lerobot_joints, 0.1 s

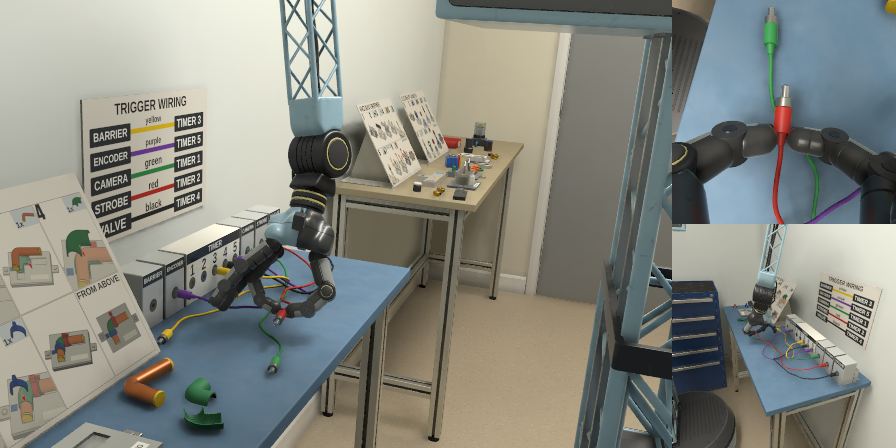R joints 32 79 -1 112 -99 -26 52, 444 -115 907, 2 48 -88, 98 17 12, 7, tips 0 -18 158, 30 103 172, 0 13 160, -30 103 172. Torso joints 915. Camera 48 921 1350, 28 -93 -25, -95 -30 6
{"j1.pos": 32.3, "j2.pos": 78.8, "j3.pos": -1.0, "j4.pos": 112.4, "j5.pos": -98.7, "j6.pos": -26.0, "j7.pos": 51.8, "grip.pos": 5, "thumb_x.pos": 0.0, "thumb_y.pos": -17.7, "thumb_z.pos": 158.0, "index_x.pos": 30.3, "index_y.pos": 102.6, "index_z.pos": 172.2, "middle_x.pos": 0.0, "middle_y.pos": 12.9, "middle_z.pos": 159.8, "ring_x.pos": -30.3, "ring_y.pos": 102.6, "ring_z.pos": 172.2, "t1.pos": 915.1}

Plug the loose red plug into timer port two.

{"j1.pos": 36.2, "j2.pos": 75.5, "j3.pos": 0.9, "j4.pos": 115.2, "j5.pos": -93.5, "j6.pos": -25.6, "j7.pos": 52.3, "grip.pos": 0, "thumb_x.pos": 0.0, "thumb_y.pos": -8.8, "thumb_z.pos": 153.0, "index_x.pos": 30.3, "index_y.pos": 105.7, "index_z.pos": 170.5, "middle_x.pos": 0.0, "middle_y.pos": -1.1, "middle_z.pos": 151.8, "ring_x.pos": -30.3, "ring_y.pos": 105.9, "ring_z.pos": 170.4, "t1.pos": 915.4}
